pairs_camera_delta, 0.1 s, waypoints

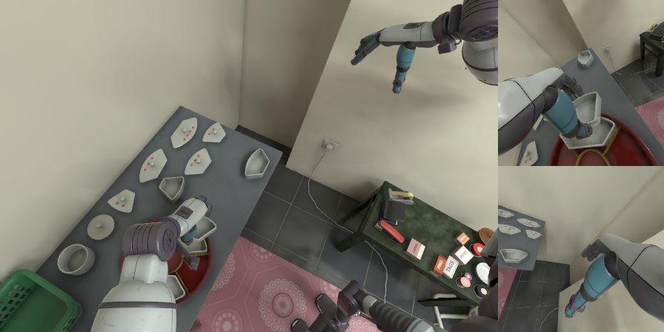R 362 -264 735, -7 48 87, -63 -70 33, 119, tips 21 -14 152, 30 130 154, 6 130 155. L -160 181 796, -7 47 88, -38 80 -46, 71, tips 21 -12 153, 34 -103 155, 9 -104 155. Base. Camera 898, 7 -48 -87

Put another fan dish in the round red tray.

R: position x=+0 y=+0 z=+0 rotation rx=+0.0 ry=+0.1 rz=-0.1 thumb thumb_x=+0 thumb_y=+0 thumb_z=+0 | L: position x=-5 y=+49 z=-28 rotation rx=-3.4 ry=+21.1 rz=+37.6 grip=-14 thumb thumb_x=+1 thumb_y=-17 thumb_z=-1 index index_x=-1 index_y=+8 index_z=+0 middle middle_x=+0 middle_y=+9 middle_z=-1 | base forward=+0 left=+0 turn_left=+0.0
